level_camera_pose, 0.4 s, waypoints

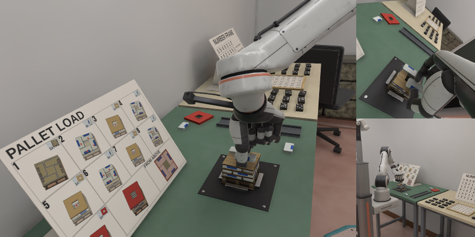R 141 396 577, 1 100 -1, 43 0 90, 10, tips 25 44 154, 26 86 156, 9 64 89, -14 60 79, -31 60 73. Base. Camera 483, -4 42 91, 100 9 0
R535599394501600499543500590010t500500500i500500500m500500500r500500500l500500500 B500500500

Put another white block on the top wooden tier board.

R534602395500600500544500590000t501506498i501495498l501500500
